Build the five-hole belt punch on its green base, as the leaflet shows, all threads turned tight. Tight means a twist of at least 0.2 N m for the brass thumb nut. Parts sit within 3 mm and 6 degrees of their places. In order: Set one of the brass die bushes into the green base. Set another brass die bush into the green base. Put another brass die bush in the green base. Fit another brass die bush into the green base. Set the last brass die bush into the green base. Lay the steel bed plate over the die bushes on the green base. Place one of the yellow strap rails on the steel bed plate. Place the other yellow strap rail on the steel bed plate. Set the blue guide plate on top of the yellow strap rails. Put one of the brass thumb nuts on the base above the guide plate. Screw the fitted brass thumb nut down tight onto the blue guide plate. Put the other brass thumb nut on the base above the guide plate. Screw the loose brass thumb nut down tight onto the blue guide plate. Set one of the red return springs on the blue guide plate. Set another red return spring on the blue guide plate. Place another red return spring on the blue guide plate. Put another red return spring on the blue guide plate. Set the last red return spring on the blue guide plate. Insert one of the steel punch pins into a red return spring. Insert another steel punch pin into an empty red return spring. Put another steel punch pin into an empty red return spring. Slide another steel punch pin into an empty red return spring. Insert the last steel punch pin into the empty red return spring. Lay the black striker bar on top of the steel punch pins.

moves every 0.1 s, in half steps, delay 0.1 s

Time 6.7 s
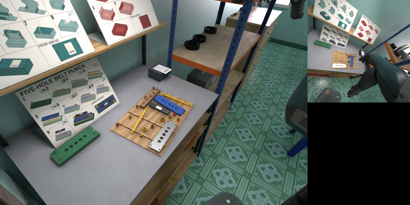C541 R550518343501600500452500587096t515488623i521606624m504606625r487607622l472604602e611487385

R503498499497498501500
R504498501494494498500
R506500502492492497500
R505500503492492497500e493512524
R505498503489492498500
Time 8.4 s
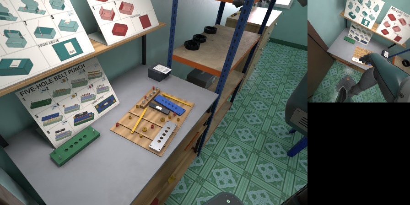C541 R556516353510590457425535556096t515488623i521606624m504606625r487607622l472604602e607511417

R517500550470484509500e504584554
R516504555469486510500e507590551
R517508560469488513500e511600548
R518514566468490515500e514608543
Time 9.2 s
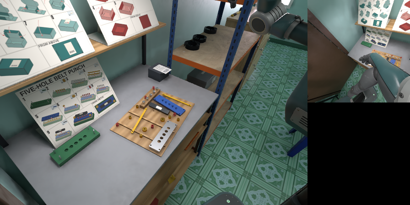C541 R564519378505563423410537525096t515488623i521606624m504606625r487607622l472604602e611551436

R527548577472504517500e543622508
R531552575473508515500e546616497
R532562573474510516500e550620488
R535568570477514516500e555616480
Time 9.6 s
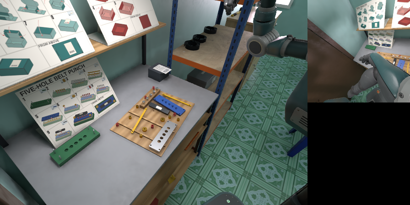C541 R569528394495545411407530520096t515488623i521606624m504606625r487607622l472604602e620577438

R538574565478518514500e561612471
R544578559480520511500e566606463
R548584554483520508500e569600455
R549588548484522506500
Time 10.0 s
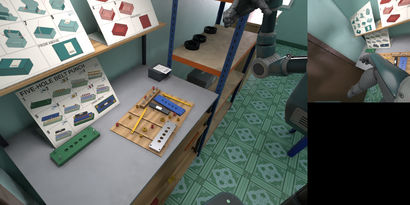C541 R577542408480528406407524528096t515488623i521606624m504606625r487607622l472604602e632601432

R552590540488524504500
R556588531490524500500
R559588523491526499500
R561588520493528495500
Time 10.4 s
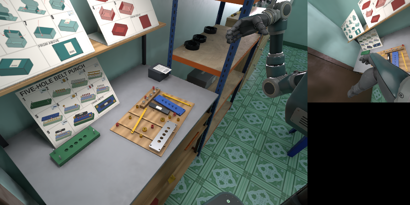C541 R588561418463518409412524541096t515488623i521606624m504606625r487607622l472604602e649620420

R566586521496530492500
R572582522495534489500e574538420
R582578529494540484500e570532419
R594576540492550480500e567522420
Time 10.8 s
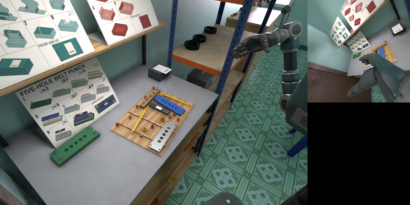C541 R601579423444516419425530558096t515488623i521606624m504606625r487607622l472604602e667631403

R604572547491556477500e560516422
R610568548491558477500e548512426
R615568547494560477500e539508425
R622576542499560473500e536506416
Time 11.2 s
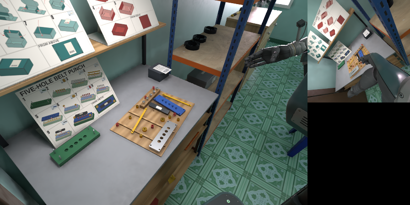C541 R622594434419523445458544580096t515488623i521606624m504606625r487607622l472604602e679635386

R622584530505556467500e532502408
R617590517512546465500
R608590506515534460500
R602588497519524455500
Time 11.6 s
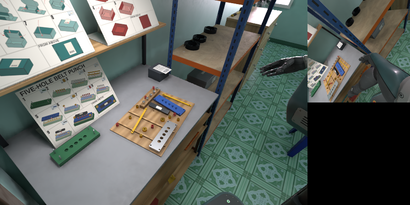C541 R647612443412543481502545589096t515488623i521606624m504606625r487607622l472604602e686635367

R598584487519516450500
R597578479516510448500
R593570474512504447500
R589560469509500448500
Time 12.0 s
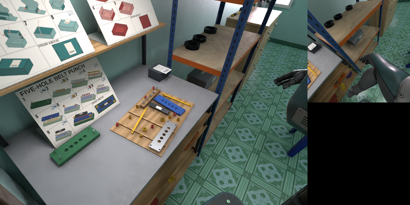C541 R670631442430571499527527592096t515488623i521606624m504606625r487607622l472604602e689633349

R585552464508498450500
R581542463504496452500
R575534461502494455500e505478450
R568526464499494458500e502480458
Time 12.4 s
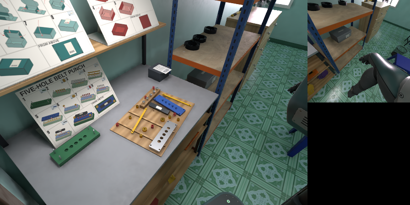C541 R688642436456590503532512594096t515488623i521606624m504606625r487607622l472604602e691627335

R561520467499494463500e502480462
R553514468498494467500e504482466
R545510473498494472500e504484473
R535506478497496479500
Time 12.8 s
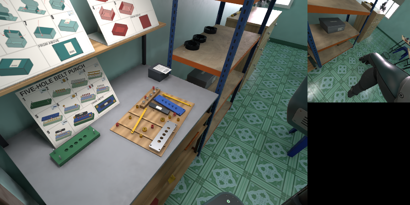C541 R705648428486599502530503596096t515488623i521606624m504606625r487607622l472604602e692623326

R526504484497496483500
R515502489498498489500
R506500495500498493500
R501500498
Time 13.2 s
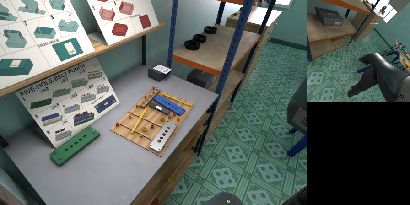C541 R712649424499600500527501596096t515488623i521606624m504606625r487607622l472604602e692621322

hold
hold
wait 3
R494498501
hold
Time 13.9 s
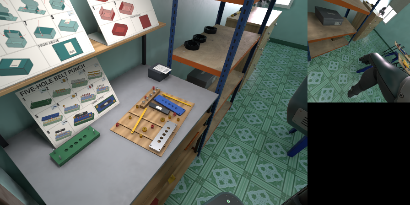C541 R712649424500600500527500596096t515488623i521606624m504606625r487607622l472604602e692620322

hold
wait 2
Ri499500500m500490500r500497501
Ri497500500m500466493r500476499l501488505
Ri495500500m501446471r501442481l505457504
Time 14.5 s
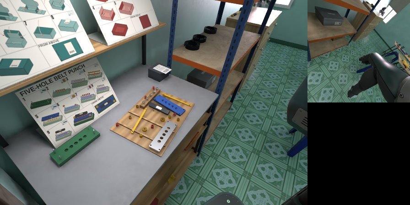C541 R712649424500600500526500596096t515488623i521606624m504604625r487606622l472604602e692620322

Ri495500500m502452457r502441455l507438480
Rm501475463r503464451l505452456
Rl503480459
Rm501498493
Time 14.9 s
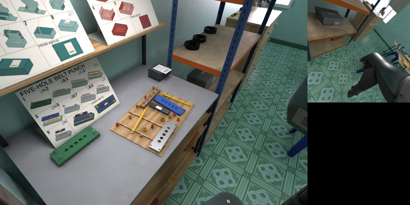C541 R712649424500600500527500596072t515488623i515605624m505545584r490540581l478540584e692620322

Rm501500495r500500497l500501492
Rr500500498
Rr500500498
Rr500500498
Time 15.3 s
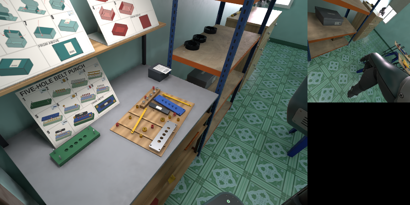C541 R712649424500600500527500596072t515488623i515605624m507544575r490539569l478539560e692620322

Rr500500498 B500501501
B503504507
Rr500501499 B507511517
Rr500501499 B511519530
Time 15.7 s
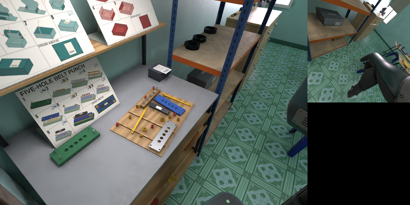C541 R710649425500600500525500597072t515488623i515605624m507544575r490539567l478539560e692620322

B515527542
B519533552
B522539560
B524544567
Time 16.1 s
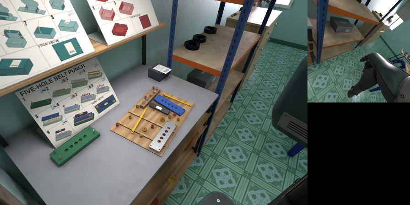C541 R688649433500600500515500599072t515488623i515605624m507544575r490540566l478539560e680621329

B526548574
B527550578
B527551580
B527551580
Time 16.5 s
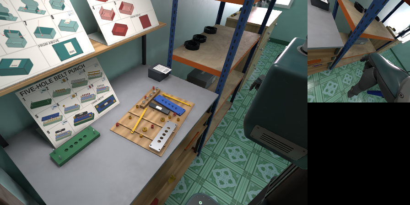C541 R636649443500600500491500600072t515488623i515605624m507544575r490540566l478539560e657620339

B527551578
B526549575
B524545569
B522540563
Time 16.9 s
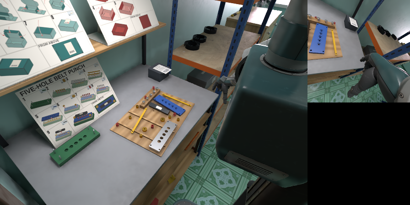C541 R586649441500600500468500595072t515488623i515605624m507544575r490540566l478539560e630620344

B519534554
B516528545
B512521534
B508514522
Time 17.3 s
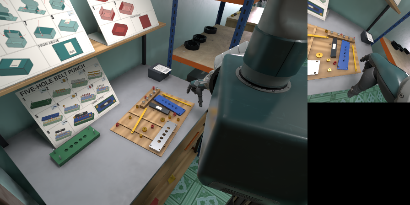C541 R556649434500600500456500590072t515488623i515605624m507544575r490540566l478539560e610620344

B504506510
hold
hold
hold
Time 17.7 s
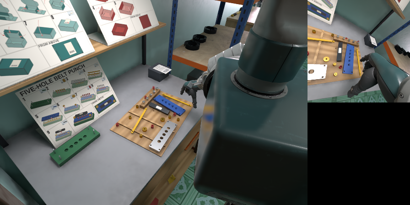C541 R548649431500600500452500588072t515488623i515605624m507544575r490540566l478539560e605620344

hold
hold
hold
hold
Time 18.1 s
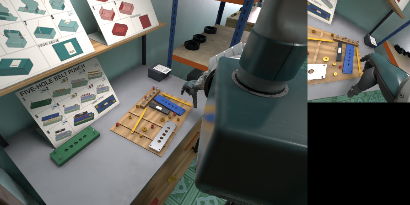C541 R548649431500600500452500588072t515488623i515605624m507544575r490540566l478539560e606620343

hold
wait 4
E497503
E480517
E450543
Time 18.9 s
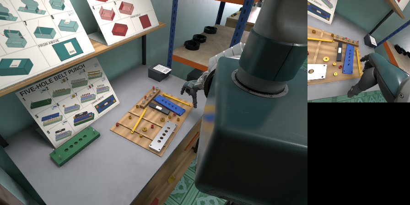C541 R548649431500600500452500588072t515488623i515605624m507544575r490540566l478539560e605620343

E415572
E388596
E376606
E382601
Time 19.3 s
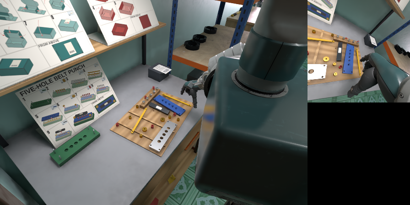C541 R548649431500600500452500588072t515488623i515605624m507544575r490540566l478539560e605620343

E406581
E441551
hold
hold
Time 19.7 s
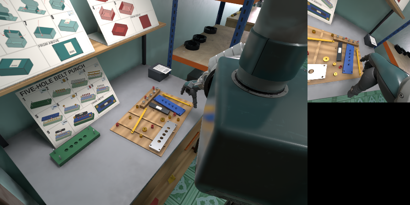C541 R548649431500600500452500588072t515488623i515605624m507544575r490540566l478539560e605620343

hold
hold
hold
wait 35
R469506495t500501500i500496501
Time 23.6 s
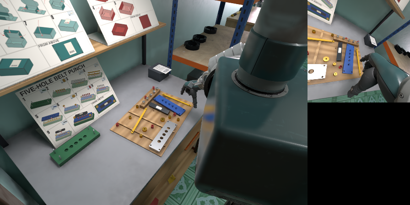C541 R548649431500600500452500588072t515488623i515605624m507544575r490540566l478539560e605620343

R437512495500498500500t500506502i500488502e484514530
R410516496t500511501i500483501e497504557
R399520495501496498500t500515501i500486501e500498573
R394522492i500489500e475516568
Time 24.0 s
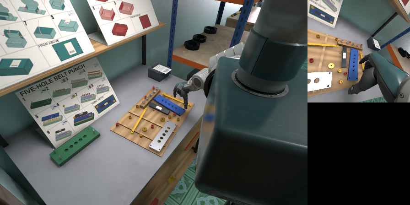C541 R538651430500600500451500587060t515494625i515593626m507544575r490540566l478539560e604622349

R392520490500496500500t500510500i500488500
R392520490t500511500i500489500
R391520492502496501500t500511500i500488500
R391522492t500510500i500495500
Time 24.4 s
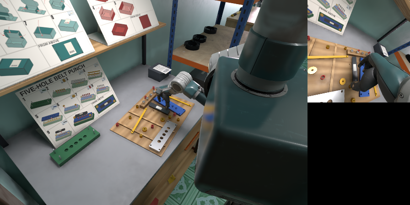C541 R513656428500600500449500586034t515511625i515576626m507544575r490540566l478539560e594628361

R394522492500496500500t500509500i500494500
R394520492t500509500i500496500
R394520492500496500500t500502499i500494499m500500499l500500499
R394522492t501512497i502484496m500500497r500500498l501501498
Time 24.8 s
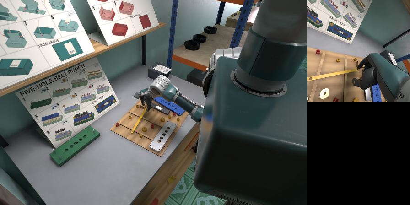C541 R490661427501600501447500585019t515522625i515569626m507544575r490540566l478539560e575635367

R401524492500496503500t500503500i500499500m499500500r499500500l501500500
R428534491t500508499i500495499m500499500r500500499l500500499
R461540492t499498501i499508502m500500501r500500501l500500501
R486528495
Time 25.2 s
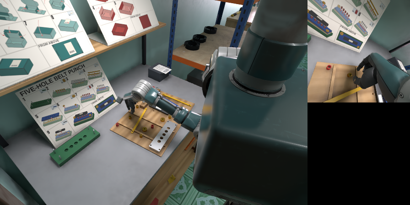C541 R473666426500600501445500584010t516528624i516562624m506544574r490540565l479539559e559638369

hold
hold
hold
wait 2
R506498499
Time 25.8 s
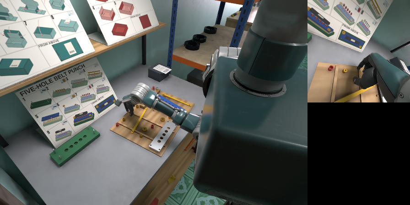C541 R471670426500600501445499584015t515526624i515567626m506544574r490540566l479539560e558638368

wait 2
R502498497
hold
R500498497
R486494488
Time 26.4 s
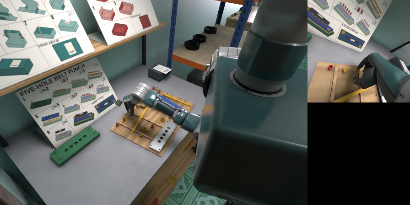C541 R471670426499600501445499584015t515526624i515567626m506544574r490540566l479539560e558638368

R469490478
R462496474
R467508477
R480508486500498500500
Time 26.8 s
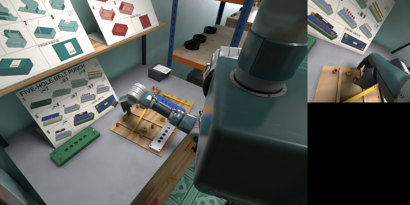C541 R466669423500600501445499584015t515526624i515567626m506544574r490540566l479539560e554639367

hold
R501498498500500500500
hold
hold
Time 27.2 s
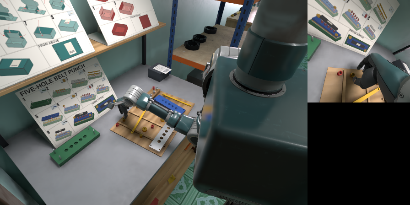C541 R464670421500600501444499583015t515526624i515567626m506544574r490540566l479539560e552639367

R501514496e507500505
R502530497e514498512
R504536498e514496512
R502528497
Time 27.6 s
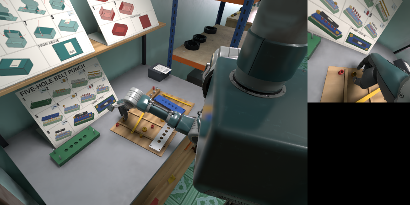C541 R464674421500600501445500583015t515526624i515567626m506544574r490540566l479539560e553639368

R501516496
hold
hold
Rt500502500i500497500
Rt500505500i500494500
